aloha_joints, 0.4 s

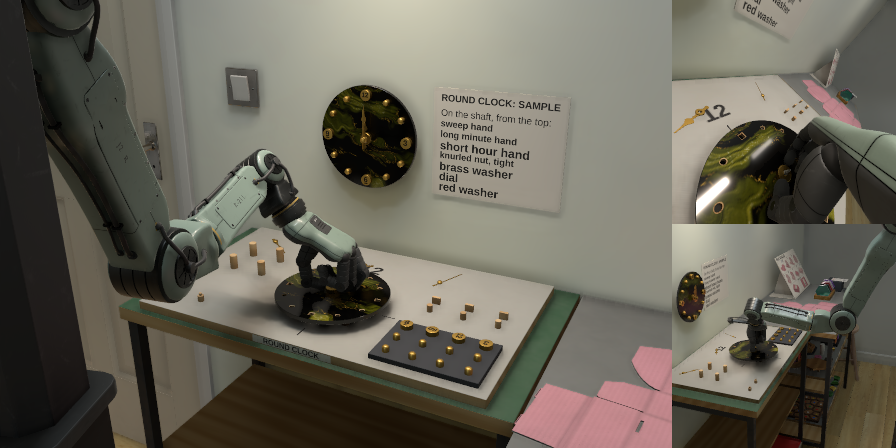R joints 6 17 83 -37 -95 81, 589 -173 893, 0 0 -100, -3 -100 0, 13, tips 22 33 129, 23 79 131, 8 52 89, -14 49 79. Torso joints 768. Base. Camera -572 -467 1517, 90 22 -38, 23 -97 -2
[0.101, 0.290, 1.446, -0.646, -1.662, 1.419, 0.11, 0.022, 0.033, 0.129, 0.023, 0.079, 0.131, 0.008, 0.052, 0.089, -0.014, 0.049, 0.079, 0.768, 0.000, 0.000, 0.000]

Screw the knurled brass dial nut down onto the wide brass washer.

[0.167, 0.161, 1.622, -0.515, -1.393, 0.927, 0.12, 0.022, 0.033, 0.129, 0.023, 0.079, 0.131, 0.008, 0.052, 0.089, -0.014, 0.049, 0.079, 0.768, 0.000, 0.000, 0.000]
